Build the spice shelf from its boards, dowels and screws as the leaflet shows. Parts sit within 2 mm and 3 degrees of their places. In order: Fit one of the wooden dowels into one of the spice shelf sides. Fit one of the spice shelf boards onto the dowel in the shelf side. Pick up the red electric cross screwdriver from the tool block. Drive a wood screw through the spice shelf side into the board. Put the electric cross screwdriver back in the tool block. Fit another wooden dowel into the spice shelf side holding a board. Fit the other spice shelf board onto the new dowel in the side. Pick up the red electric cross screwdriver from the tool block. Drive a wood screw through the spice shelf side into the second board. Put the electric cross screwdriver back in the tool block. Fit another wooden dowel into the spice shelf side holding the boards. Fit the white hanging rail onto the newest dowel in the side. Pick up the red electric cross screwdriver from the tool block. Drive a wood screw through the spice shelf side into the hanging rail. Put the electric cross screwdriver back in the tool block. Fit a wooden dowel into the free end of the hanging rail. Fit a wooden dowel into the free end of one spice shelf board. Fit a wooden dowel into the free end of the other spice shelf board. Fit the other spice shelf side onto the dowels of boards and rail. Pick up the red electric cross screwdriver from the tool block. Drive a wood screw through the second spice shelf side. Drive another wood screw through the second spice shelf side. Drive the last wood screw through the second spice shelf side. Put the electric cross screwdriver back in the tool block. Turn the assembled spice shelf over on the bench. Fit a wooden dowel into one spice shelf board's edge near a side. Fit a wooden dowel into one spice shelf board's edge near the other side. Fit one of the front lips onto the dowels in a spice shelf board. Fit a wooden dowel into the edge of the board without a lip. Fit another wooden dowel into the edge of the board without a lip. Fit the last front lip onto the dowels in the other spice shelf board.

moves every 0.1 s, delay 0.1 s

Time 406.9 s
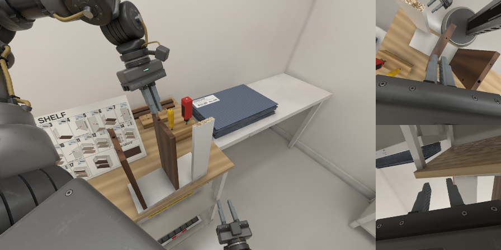C542 R534664317484501599401500484032e584645204 L475570341526594478435500424006e397511336 E532542

L500511501
L500510500e499501500
L500509500e499501500
L499509499
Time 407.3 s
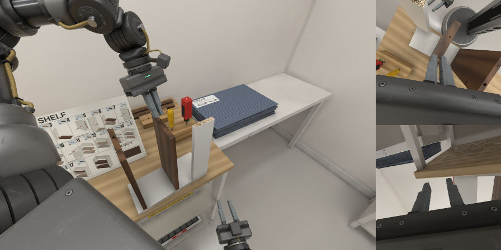C542 R534665317484501599401500484032e584645204 L476575342526594478435501424006e396512337 E532542

L499511499
L499512499
L499512499
hold
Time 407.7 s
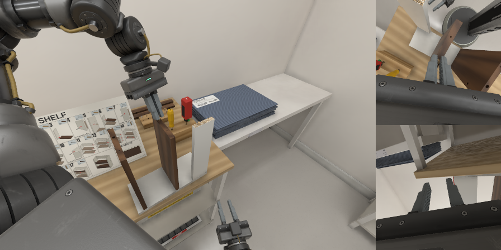C542 R534665317484501599401500484032e584645204 L476576342527594479435501424007e396513338 E532542

hold
hold
hold
L499507500
